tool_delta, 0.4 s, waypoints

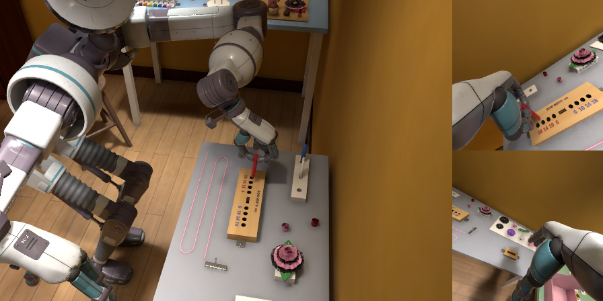R -267 671 362, 0 100 0, 96 0 -28, 119, tips 21 -14 152, 30 130 154, 6 130 155. L 86 869 870, 0 100 0, -98 0 18, 0, tips 24 -43 133, 27 -69 135, 9 -55 79. Camera 988, 0 69 72, 100 0 0

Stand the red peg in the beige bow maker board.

R500499500t500500500i500500500 L502507510505499500500t501494497i501507496m500500500
